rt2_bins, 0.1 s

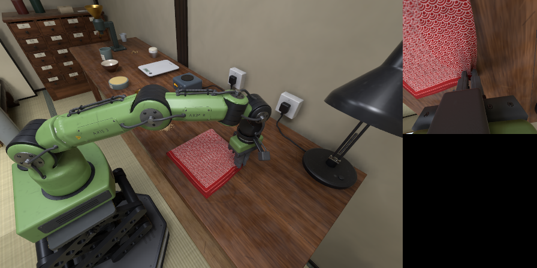R 498 -301 795, 0 0 -100, 99 -16 0, 11. Camera 132 -516 1295, 47 56 -68, 78 -62 3

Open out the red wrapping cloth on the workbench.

0 128 128 128 128 127 128 240
